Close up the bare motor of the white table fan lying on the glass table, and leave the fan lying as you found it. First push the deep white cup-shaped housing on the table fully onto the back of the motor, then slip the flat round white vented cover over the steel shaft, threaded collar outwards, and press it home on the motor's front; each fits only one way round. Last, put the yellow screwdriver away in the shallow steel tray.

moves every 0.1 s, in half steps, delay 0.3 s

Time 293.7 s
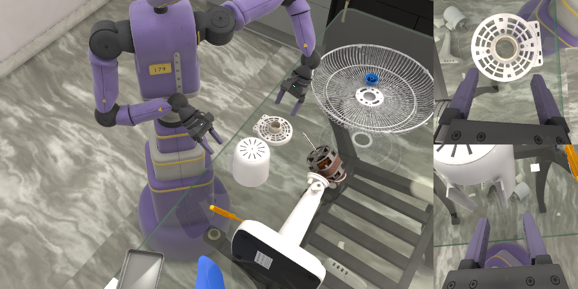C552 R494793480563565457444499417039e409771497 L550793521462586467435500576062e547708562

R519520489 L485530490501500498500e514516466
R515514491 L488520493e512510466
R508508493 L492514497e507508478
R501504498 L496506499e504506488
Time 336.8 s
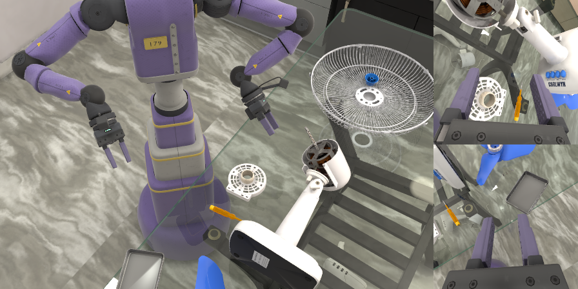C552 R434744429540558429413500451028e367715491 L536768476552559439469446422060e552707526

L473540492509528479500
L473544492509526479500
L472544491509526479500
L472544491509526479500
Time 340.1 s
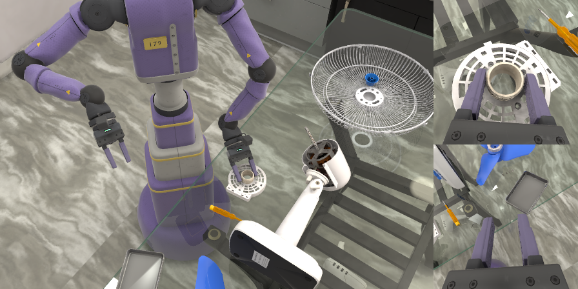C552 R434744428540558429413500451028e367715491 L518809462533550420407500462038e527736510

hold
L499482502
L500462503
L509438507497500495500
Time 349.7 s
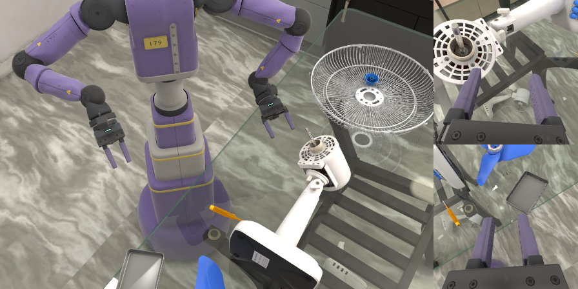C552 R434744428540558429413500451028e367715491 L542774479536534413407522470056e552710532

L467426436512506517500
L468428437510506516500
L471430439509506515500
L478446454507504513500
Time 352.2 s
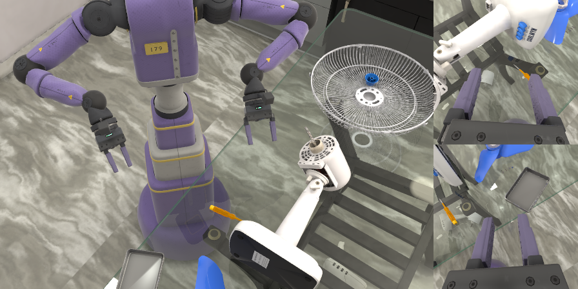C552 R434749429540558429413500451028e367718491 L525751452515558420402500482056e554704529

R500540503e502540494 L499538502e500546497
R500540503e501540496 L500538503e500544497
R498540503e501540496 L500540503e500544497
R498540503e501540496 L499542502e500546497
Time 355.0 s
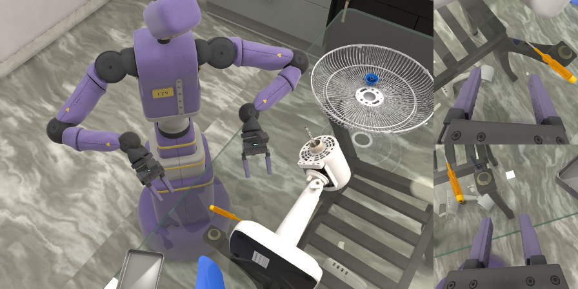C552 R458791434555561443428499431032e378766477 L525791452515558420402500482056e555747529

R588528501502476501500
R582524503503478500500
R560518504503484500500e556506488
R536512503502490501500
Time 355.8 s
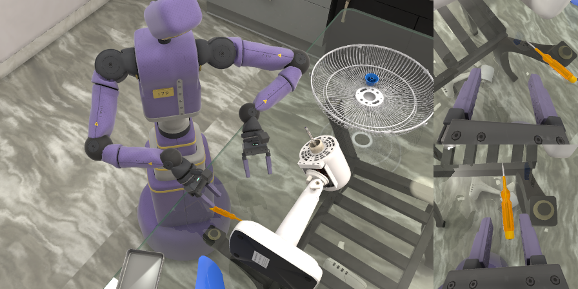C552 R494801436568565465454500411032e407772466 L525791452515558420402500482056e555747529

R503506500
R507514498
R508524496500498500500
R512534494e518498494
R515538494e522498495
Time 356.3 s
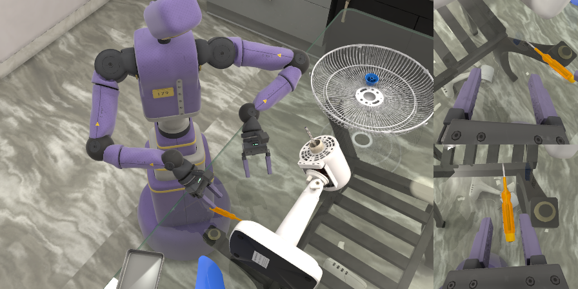C552 R495802436568565465454500411032e408772466 L525791452515558420402500482056e555747529

R513534493e524498496
R510526497e520496498
R506516499e514494496
R500506500
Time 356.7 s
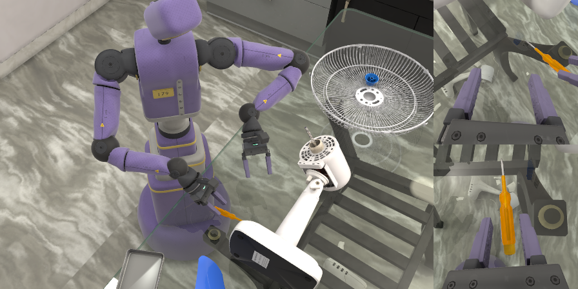C552 R498809434568565466455500411032e412773466 L525791452515558420402500482056e555747529

R497500500
hold
R498498503500500500469
hold
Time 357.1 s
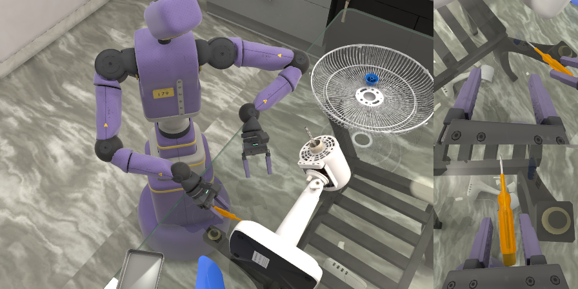C552 R500813433568565466455500411031e414772465 L525791452515558420402500482056e555747529

hold
R499500502
hold
hold
R495482503
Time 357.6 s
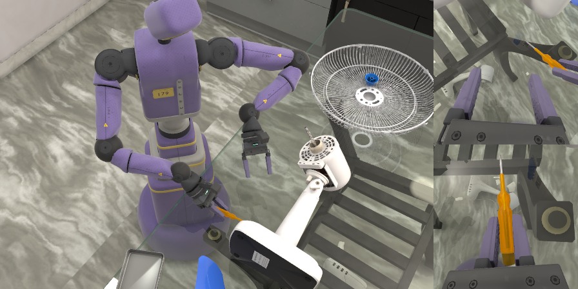C552 R500813433568565466455500411015e414772465 L525791452515558420402500482056e555747529

R490464503
R472452496498506499500
R451448487498514499500
R430460475500522500500
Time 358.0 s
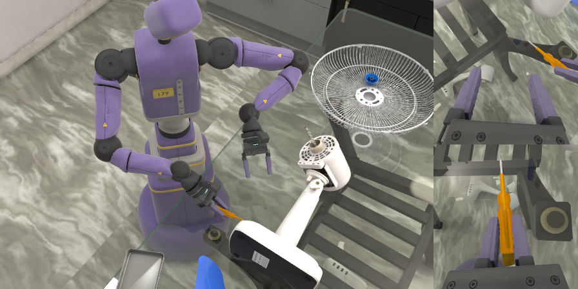C552 R499811433568565466455500411015e414771465 L525791452515558420402500482056e555747529

R412476463500530500500
R404484460500532500500
R403486459500532500500
R403488454500534500500
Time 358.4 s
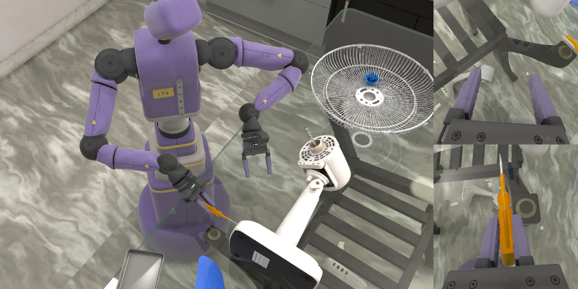C552 R487802429563564457444500417015e404768464 L525791452515558420402500482056e555747529

R409490451500534500500
R417500440500534500500
R426508426500534500500
R434512420499534502500
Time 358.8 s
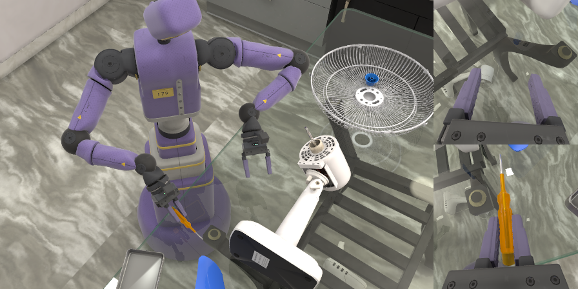C552 R466799419551564443425500434015e391765467 L525791452514558420402500482056e555747529

R438512418499534502500
R436514419500534500500
R440512425498532499500
R453508443497526500500
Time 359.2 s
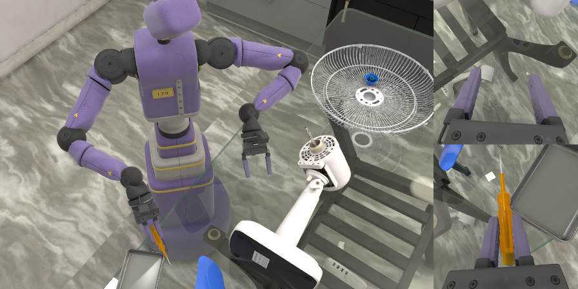C552 R451801402535565432411500454015e389764468 L525791452515558420402500482056e555747529

R470504464499518502500
R485502483
R494500498
hold
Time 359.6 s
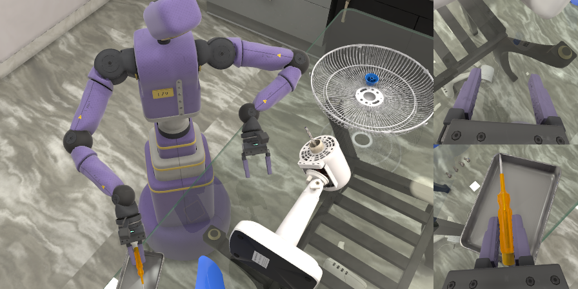C552 R440803387520564426403500474015e394764465 L525791452515558420402500482056e555747529

hold
R500504503
R500510503
R498516503
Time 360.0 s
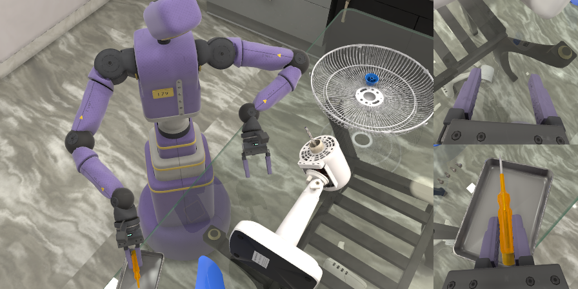C552 R439804385518564426403500476015e395763464 L525791452515558420402500482056e555747529

R498524503
R499526504
R499524504
R499518504
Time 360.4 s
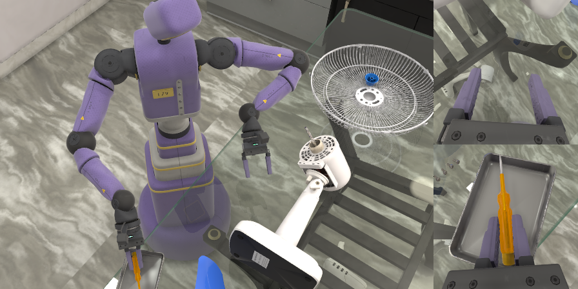C552 R439807385518564426403500476015e396764464 L525791452515558420402500482056e555747529

R499512504
hold
hold
hold
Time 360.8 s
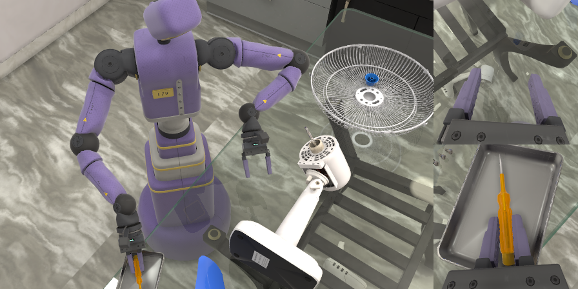C552 R439812386518564426403500476015e398767465 L525791452515558420402500482056e555747529

R499498502
hold
hold
hold
R498498503500500500513
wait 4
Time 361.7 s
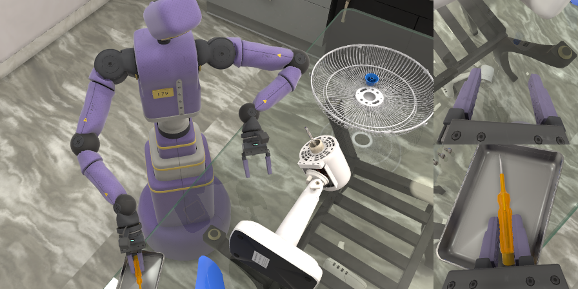C552 R439812386518565426403500476015e398767465 L525791452515558420402500482056e555747529

R498490506
R498478509
R494458518
R489438530
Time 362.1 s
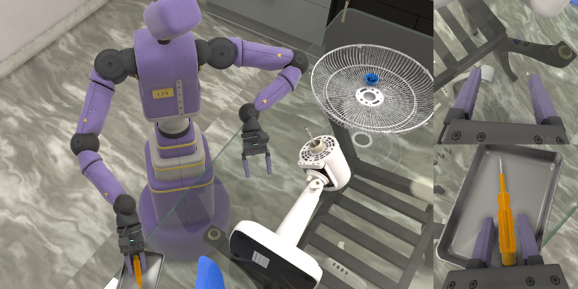C552 R439812385518565426403500476028e398767465 L525791452515558420402500482056e555747529

R482430542
R476432550
R474436553
R472442555
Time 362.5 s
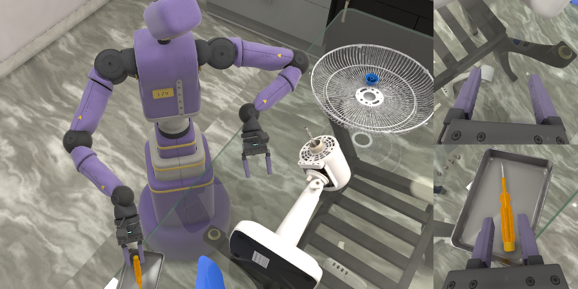C552 R438805388518564426403500476028e392764466 L525791452515558420402500482056e555747529

R477454543
R485468529
R492482517
hold
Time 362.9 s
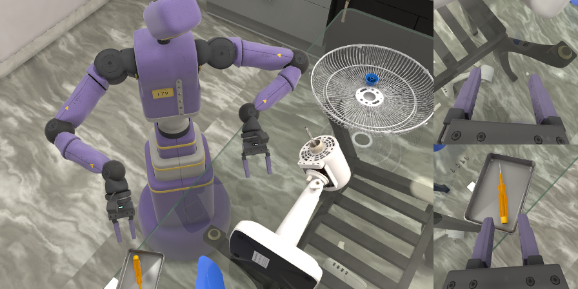C552 R433791399518564426403500476028e379758471 L525791452515558420402500482056e555747529

hold
hold
hold
hold
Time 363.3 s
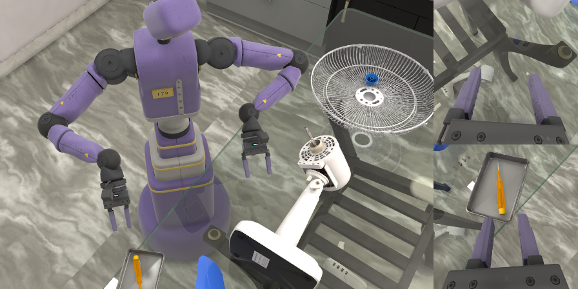C552 R430785404518565426403500476028e376755473 L525791452515558420402500482056e555747529

hold
hold
hold
hold
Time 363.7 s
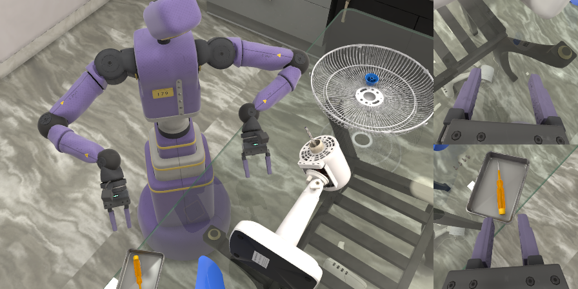C552 R430785404518565426403500476028e376755473 L525791452515558420402500482056e555747529

hold
hold
hold
hold
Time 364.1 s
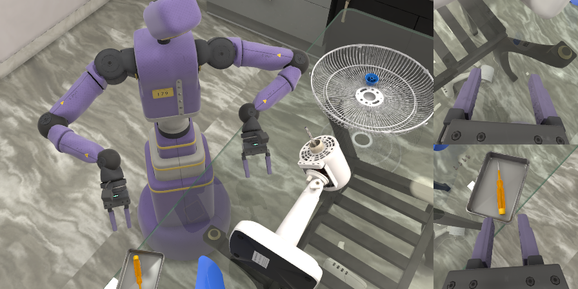C552 R430785404518565426403500476028e376755473 L525791452515558420402500482056e555747529

done
